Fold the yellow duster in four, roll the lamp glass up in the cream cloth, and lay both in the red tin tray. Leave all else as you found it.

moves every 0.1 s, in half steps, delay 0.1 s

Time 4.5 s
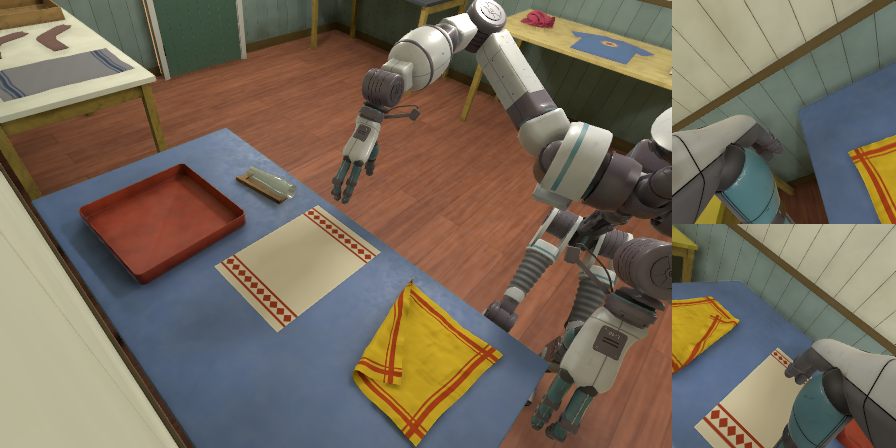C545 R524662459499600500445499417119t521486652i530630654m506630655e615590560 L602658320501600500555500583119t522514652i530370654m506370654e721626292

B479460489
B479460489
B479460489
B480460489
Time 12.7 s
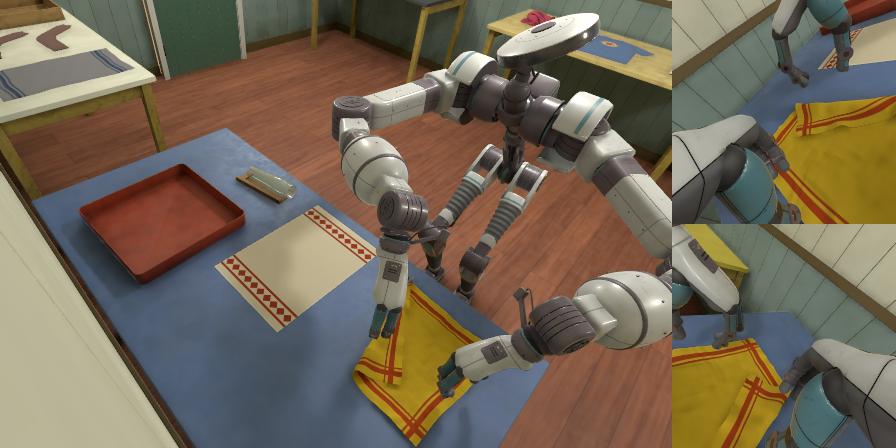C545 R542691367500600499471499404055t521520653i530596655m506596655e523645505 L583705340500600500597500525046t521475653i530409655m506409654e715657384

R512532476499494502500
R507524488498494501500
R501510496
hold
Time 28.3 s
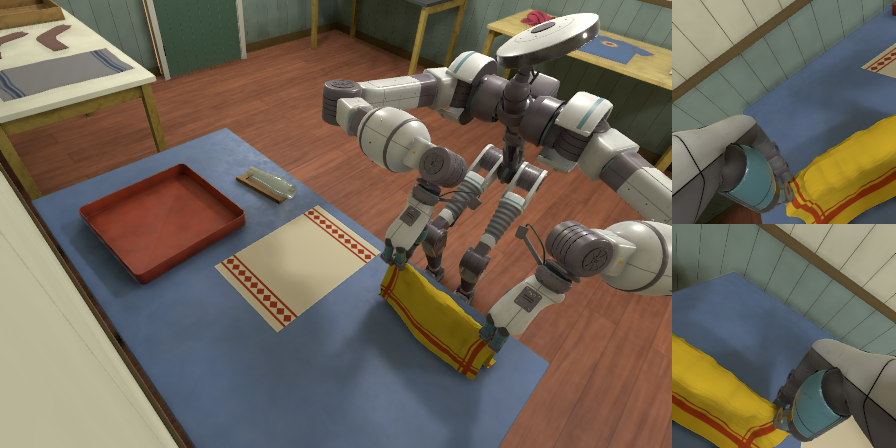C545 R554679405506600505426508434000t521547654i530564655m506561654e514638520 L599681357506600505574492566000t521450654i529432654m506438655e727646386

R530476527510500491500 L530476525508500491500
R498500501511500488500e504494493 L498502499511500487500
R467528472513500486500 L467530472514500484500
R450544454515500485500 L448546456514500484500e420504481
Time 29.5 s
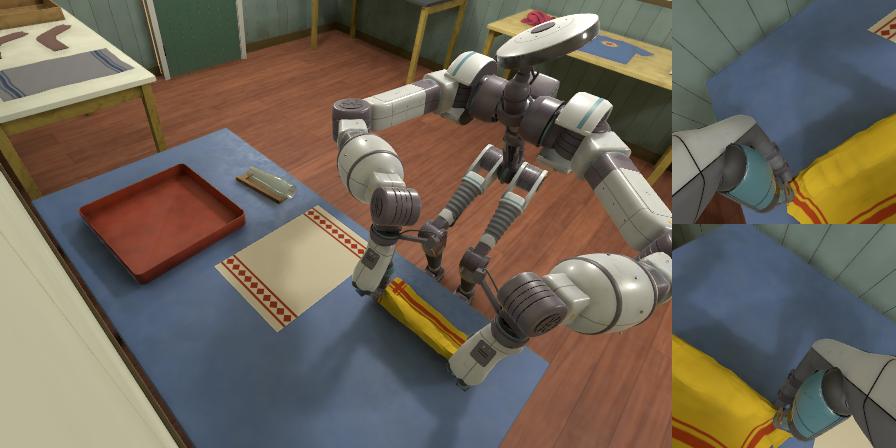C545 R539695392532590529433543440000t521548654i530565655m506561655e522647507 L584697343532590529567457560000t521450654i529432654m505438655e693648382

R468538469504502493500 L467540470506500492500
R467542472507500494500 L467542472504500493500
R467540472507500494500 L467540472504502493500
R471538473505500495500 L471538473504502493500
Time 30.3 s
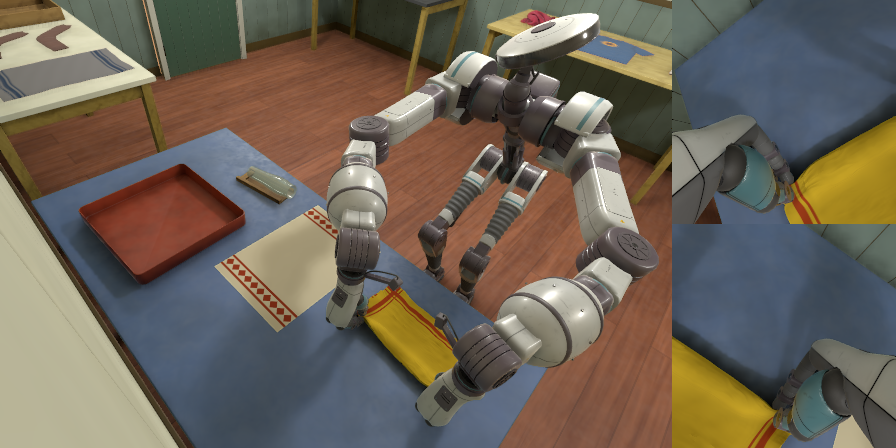C545 R528709382541584536438555444000t521548654i530565655m506561655e535652492 L573711333541584536562445556000t521450654i529432654m506438655e665652387

hold
hold
Rt502517494i499488495m501495497 L498500499i500509497m501506497
R498500499t501503498i500502500m500508501 L497500497t502493497i501500499m500496499
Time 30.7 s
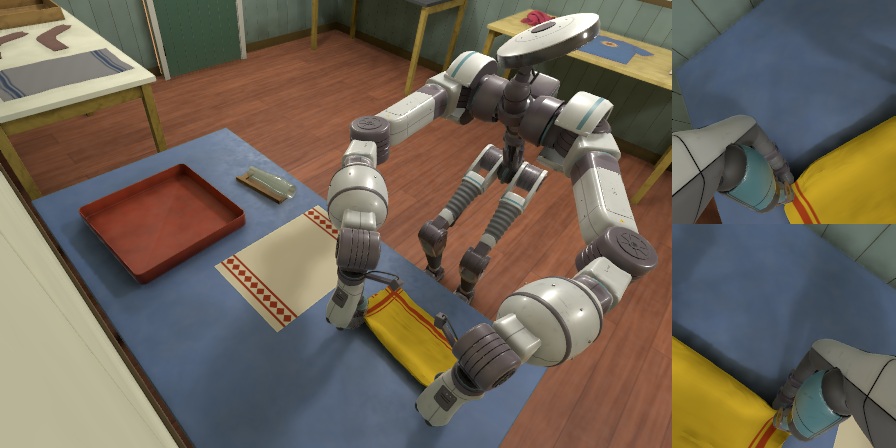C545 R528709382540584536437554444000t521548654i530565655m506561655e536652491 L573711333541584536562445556000t521450654i529432654m506438655e665652387

R495498497t500476502i500531503m499534503 L497498497t501515500i501483501m500480500
R495496495t500458501i500541501m500547502 L495496495t500528500i500476501m500465502
R494496493t500460500i500542498m500536499 L493496496t500528501m500473501
R491494492t500474498i500522497 L492496494t499521500i500485500m500486499
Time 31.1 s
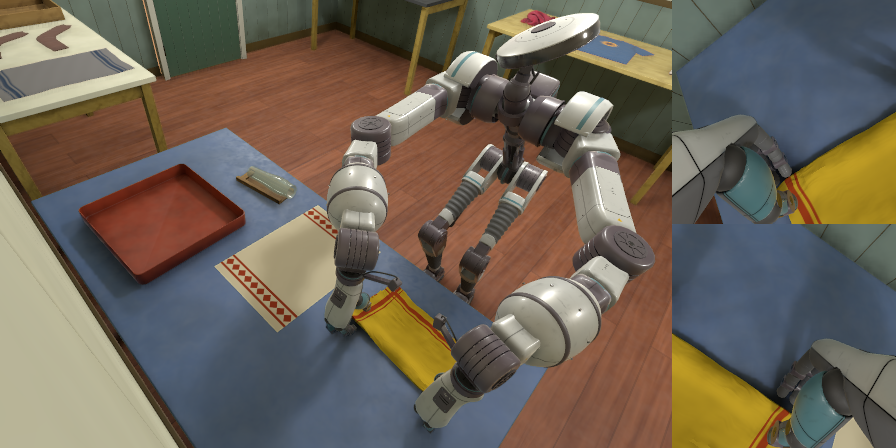C545 R527709381540584536437554444056t521520655i530595657m505598657e536652490 L572710332541584536563446556034t522467654i530414655m505412656e663652387

R487492489499500502500i500518497m500512498 L491490490499500502500t500509499m500495498
R484484486497500505500i500514498 L485482485497500505500
R481472483494500508500i499511498 L481474485493500506500
R479460483492500509500i500501500m500501500 L479466485491502507500t500501500m500499500e492476502
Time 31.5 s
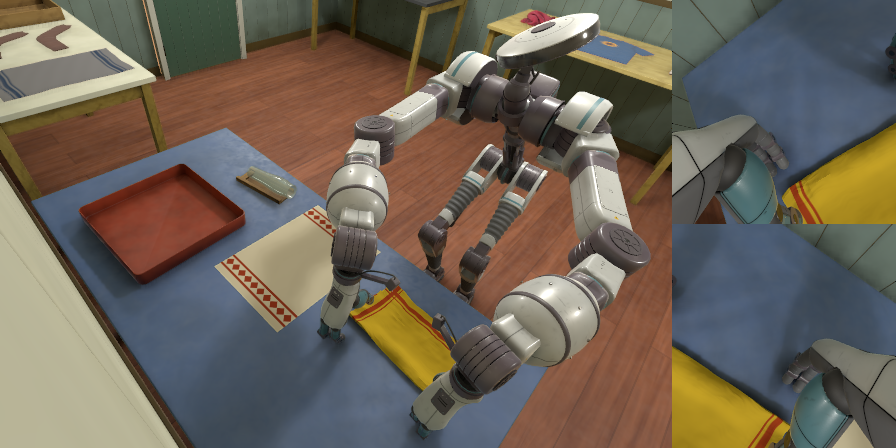C545 R524706378538586534436552443092t521503653i530617654m506613654e538650488 L570707330539585535564448557056t521480653i530403655m505404655e660651388

R481452493489500513500i500496501 L482462497493508510500
R484444502485500519500i500495501e458468543 L484464509491512513500
R483438515479500522500 L491470526492520515500
R483436528477500523500 L494470539490528517500
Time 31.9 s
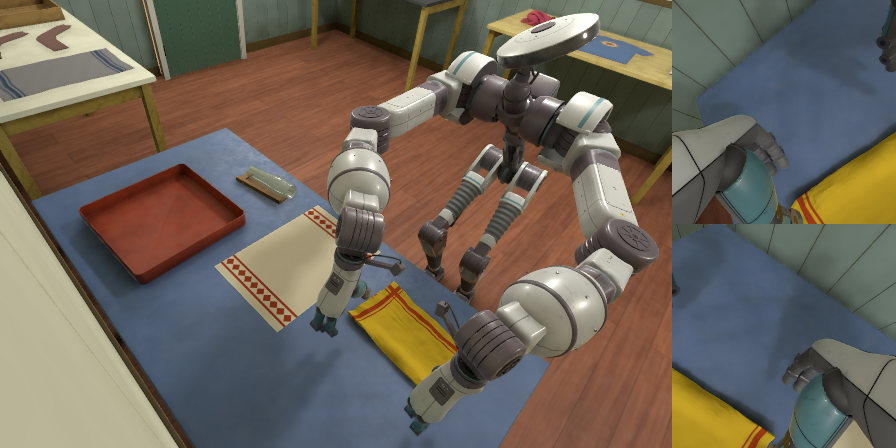C545 R520695377528593526431538439091t521502653i530614654m506613655e535644492 L565700330534590527571457555058t521481653i530403655m505403655e662647387

R480448547481498520500i500499500 L497472549490530517500
R472466564485498515500 L498474551491530519500
R463484581491498507500e439496599 L497478547493532519500
R456494594497496503500e443498601 L498480544494532516500
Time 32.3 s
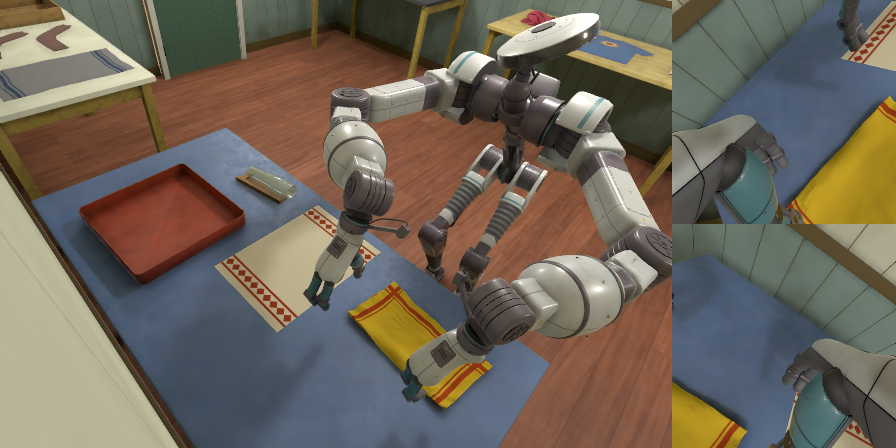C545 R514685387514598513427519434091t521502653i530613654m506613655e520640510 L564695339526596512587471539058t521481653i530403655m505403655e676648384

R454498600498496501500e448504604 L497486540498532513500
R454500602498496501500e454508602 L500498535499534511500
R454500600498496501500e461508603 L498508530501536510500
R454500600498496501500e467506603 L501512525504536507500
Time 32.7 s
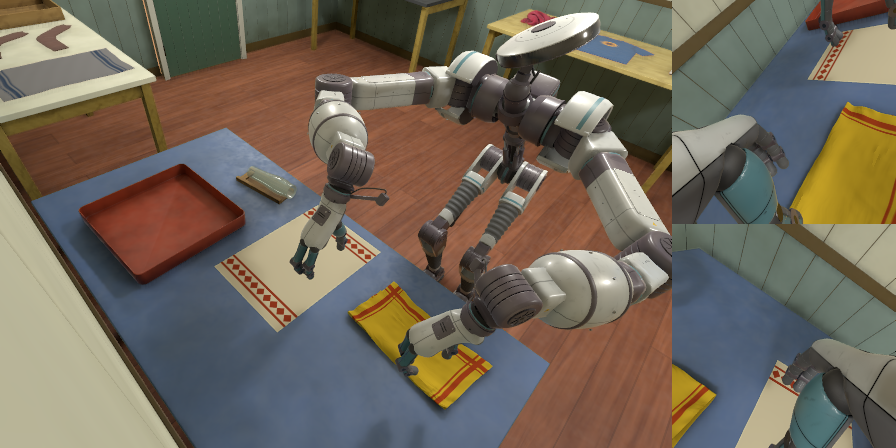C545 R504684409511599510429515431091t521502653i530613654m506613655e508641533 L563692347518598503597481516058t521481653i530403655m505403655e684651383

R454498600498496501500e473506603 L500512523504536507500
R454498600498496501500e479506602 L499512525504536507500
R454500600498496501500e484506606 L499512525502536506500
R456500600499496502500e490506603 L499512525502538506500
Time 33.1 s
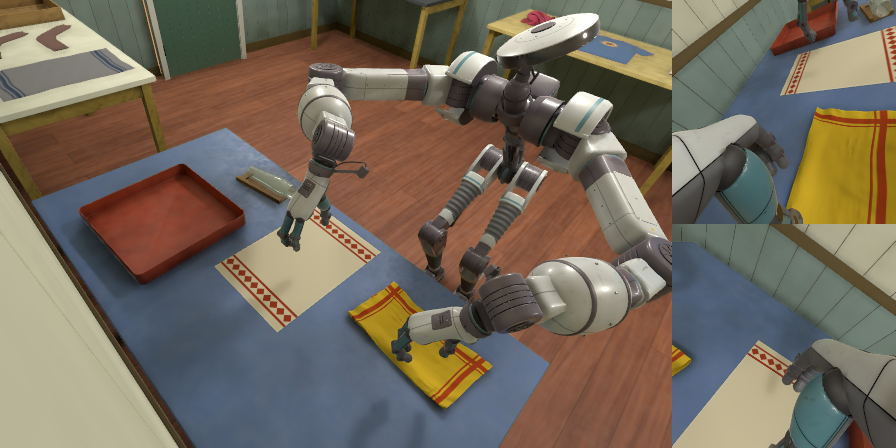C545 R494684431509599508431512429091t521502653i530613654m506613655e502642557 L563695353513599501598487488058t521481653i530403655m505403655e685655383

R456498600499496502500e495504601 L499512525504538505500
R456500600498496501500e500506602 L501514525504536505500
R453498599498496501500e505504605 L501510525502536508500
R456500600499496502500e509504599 L501512525502536506500
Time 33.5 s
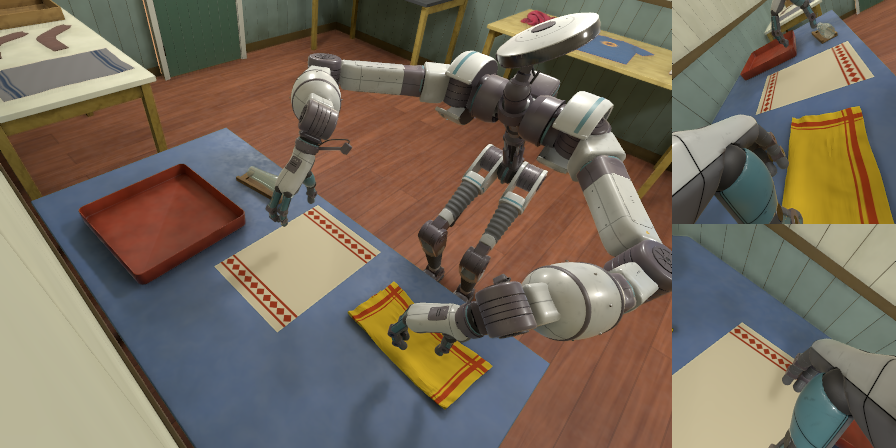C545 R484684453506600506433509426091t521502653i530613654m506613655e500643580 L563698358508600499592492461058t521481653i530403655m505403655e684658384

R456496600497496503500e514502602 L498510523504536505500
R456498600496496501500e519502596 L499512525504536505500
R456500600498496501500 L501514525502534506500
R453496599497496503500 L500508521502532506500
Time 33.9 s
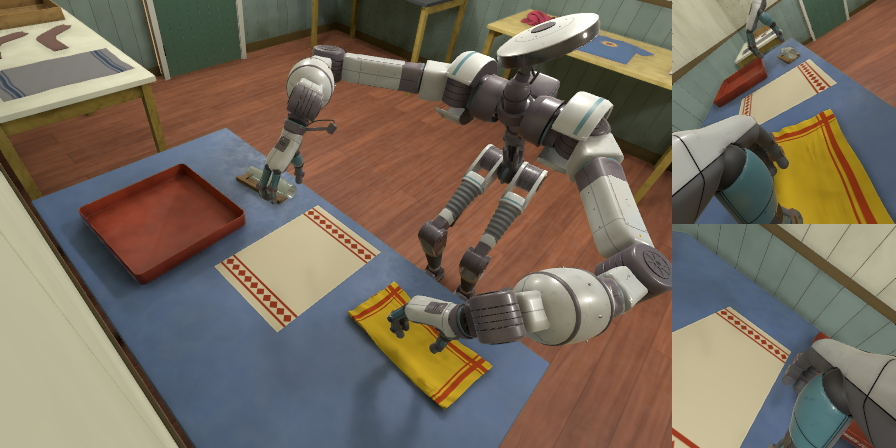C545 R474683474504600503435505424091t521502653i530613654m506613655e503644603 L562700364503600499578497437058t521481653i530403655m505403655e681662385

R456500602 L501512516503524503500
R456498600497498503500 L499504511502514501500
R457500597497496503500 L499502504500506500500
R460506593 L501500502500502500500
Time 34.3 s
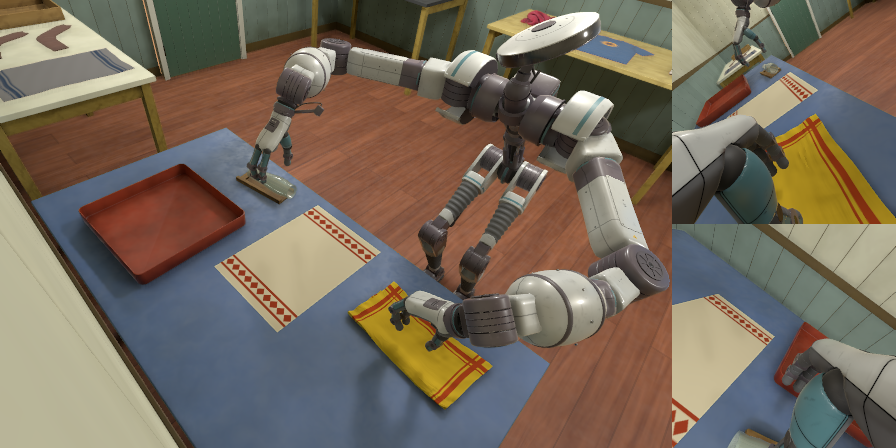C545 R464683496501600501437501422091t521502653i530613654m506613655e510645623 L562701367500600500567500426058t521481653i530403655m505403655e678664385

R467524574498498501500 L500500500
R475540551498498501500
R487544527
R496538507
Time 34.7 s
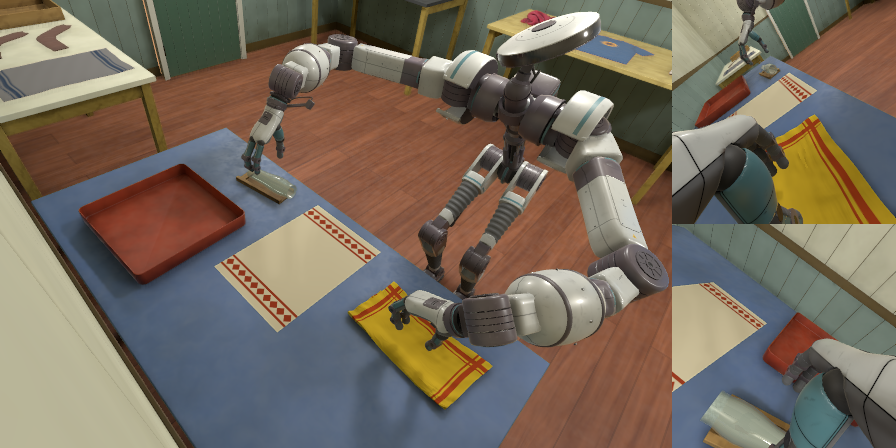C545 R457689511500600500438500421091t521502653i530613654m506613655e516646636 L562701367500600500567500425058t521481653i530403655m505403655e678664385

R500522500
hold
hold
R504506499 L500506500
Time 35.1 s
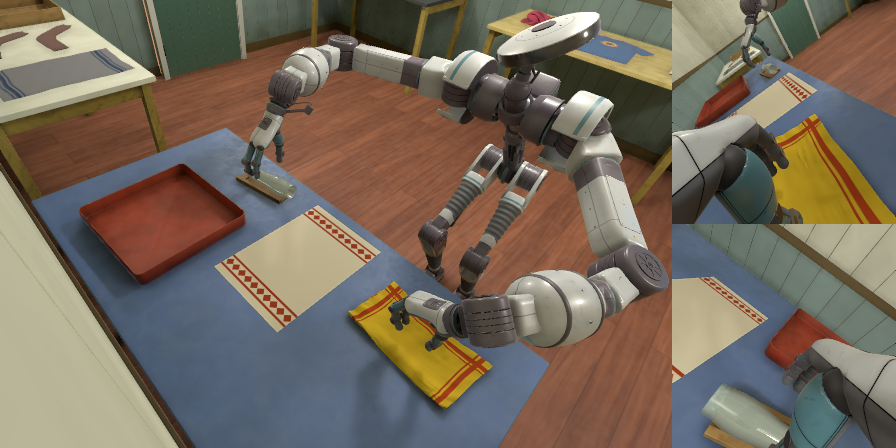C545 R457693511500600500438500421091t521502653i530613654m506613655e517647637 L562701367500600500567500425058t521481653i530403655m505403655e678664385

R506516498 L500516500
R508530498 L501530502
R508538498500502500500 L501538502
R508544498 L501542502e506512500
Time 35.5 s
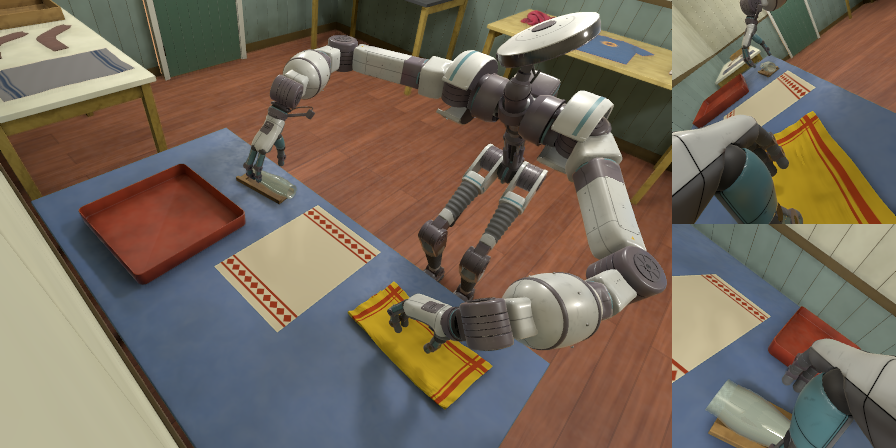C545 R459697511500600500438500421091t521502653i530613654m506613655e517647637 L562706367500600500567500425058t521481653i530403655m505403655e678665386

R506544498e501500504 L501540502
R502538499 L501530502
R500528500 L502522501
R502522499 L502512499
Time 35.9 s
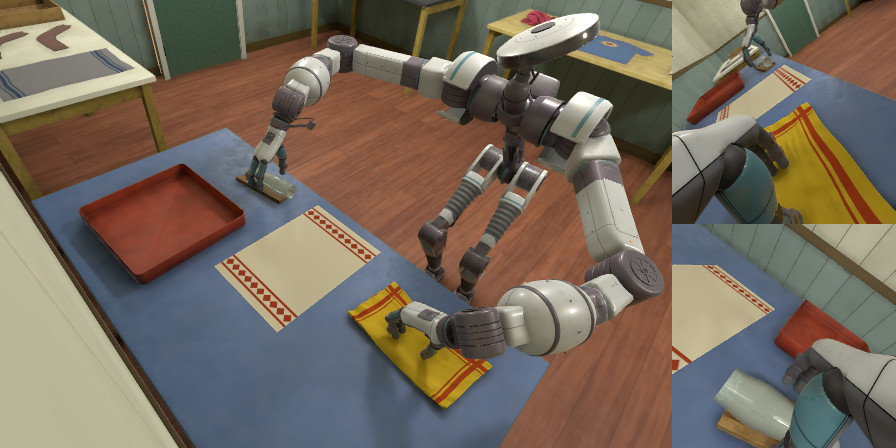C545 R459706510500600500438500422091t521502653i530613654m506613655e517648638 L562714368500600500567500425058t521481653i530403655m505403655e679669386

R502514499 L500508500
hold
hold
hold
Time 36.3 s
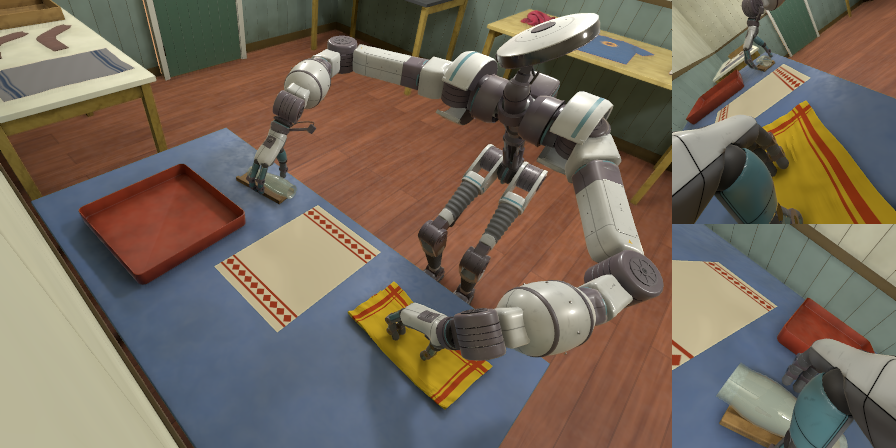C545 R460708510500600500438500422091t521502653i530613654m506613655e517648637 L562715368499600500567501425058t521481653i530403655m505403654e679669386

Rt500503500i500496500m500497500 L499506498t500496500i500503500m500504500
Rt500505500i500494500m500495500 Lt500495500i500505500m500505500
R501502498i500494500m500495500 L499506498t500495500m500505500
Rt500505500i500494500m500495500 Lt500495500i500505500m500505500
Rt500504500i500494500m500495500 L499506498i500505500m500505500
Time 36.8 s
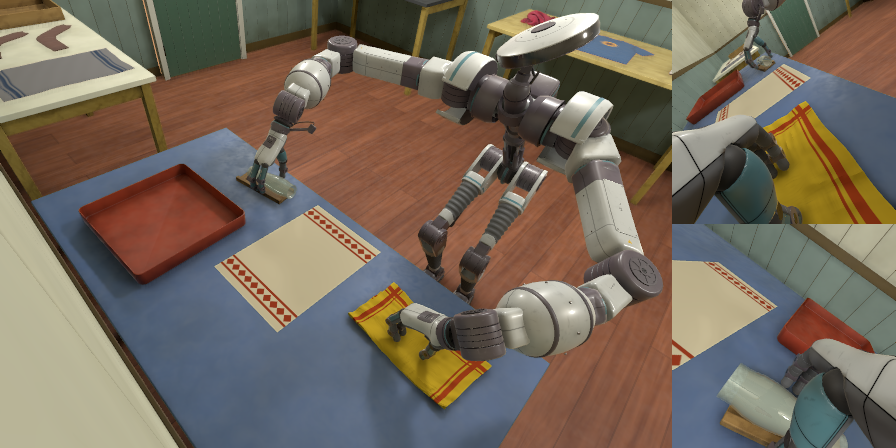C545 R460708510500600500438500422082t521506653i530608654m506609655e517648637 L562715367499600500567501425051t521479653i530406655m506408655e679669386

Rt500504500i500494500m500495500 Lt500496500i500505500m500505500
Rt500504500i500495500m500495500 Lt500495500i500505500m500505500
Rt500504500i500495500m500495500 Li500505500m500505500
Rt500504500i500495500m500495500 Lt500495500i500505500m500505500
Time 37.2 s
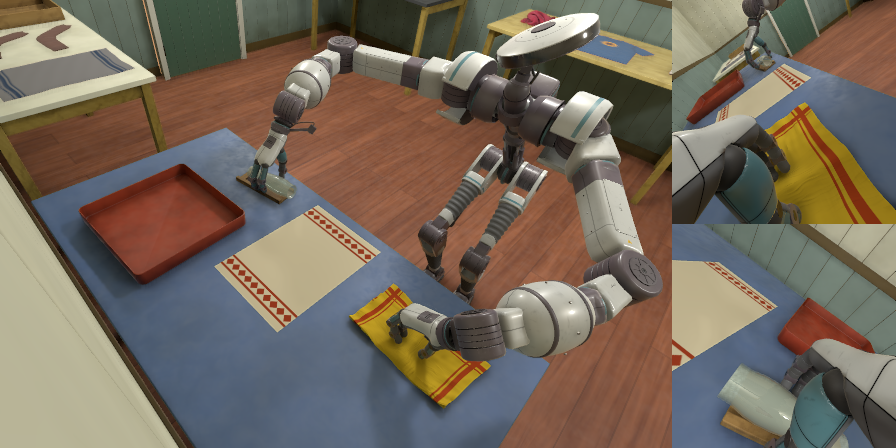C545 R460709510500600500438500422069t522511653i530600654m506602655e517648637 L562715367499600500567501425042t522475654i530411655m506414655e679669386

Rt500504500i500495500m500495500 Lt500494500i500506500m500505500
Rt500504500i500495500m500495500 Li500506500m500505500
Rt500504500i500495500m500495500 Lt500494500i500506500m500506500
Rt500504500i500495500m500495500 Lt500494500i500506500m500506500
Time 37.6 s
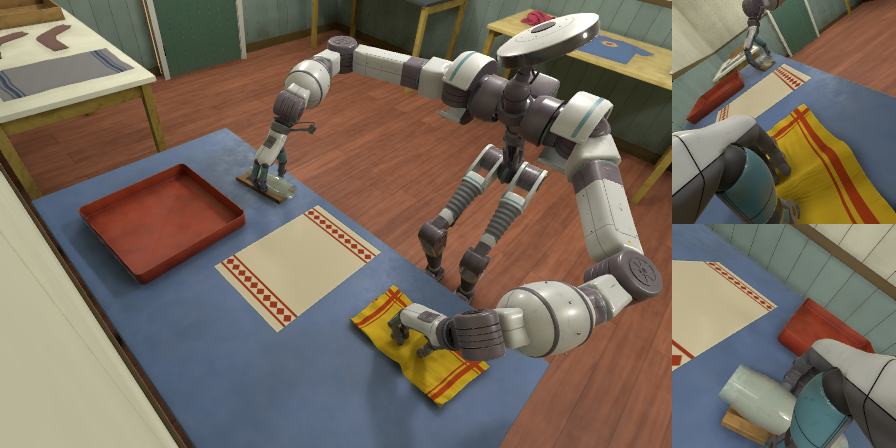C545 R460708510500600500438500422058t522516653i530594654m506596655e517648637 L562714367499600500567501425031t522470654i530417655m506420655e679669386

Rt500505500i500496500m500495500 Lt500494500i500506500m500506500
Rt500505500i500501500m500495500 Lt500493500i500507500m500506500
Rt500499500m500495500 Lt500493499i500507499m500506499
Rt500501500i500499500m500499500 Lt500493499i500507499m500506499
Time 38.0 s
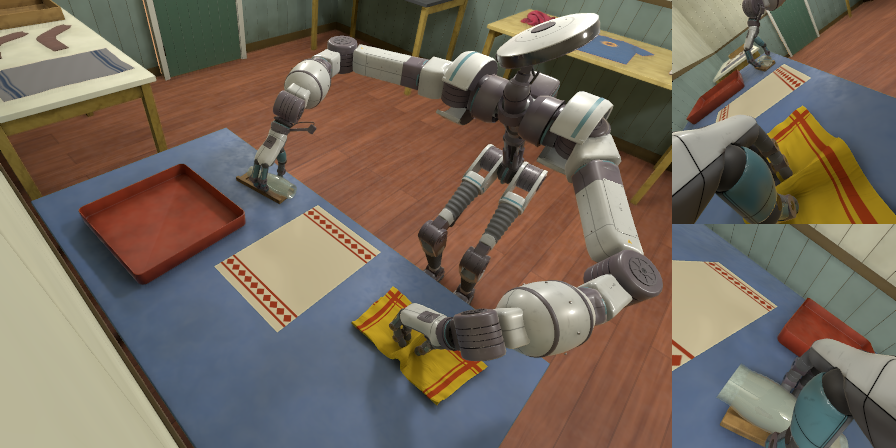C545 R460708510500600500438500422052t521519653i530592655m506591655e517648637 L562714367499600500567501425018t522464654i530424655m506427655e679669386

Rt500508499i500494499m500498499 Lt500493500i500506500m500506500
Rt501515498i500490498m500497498 Lt500494500i500505500m500505500
Rt501519497i500489498m500495498 Lt499493500i500506500m500506500
Lt499498499i500507499m500507499
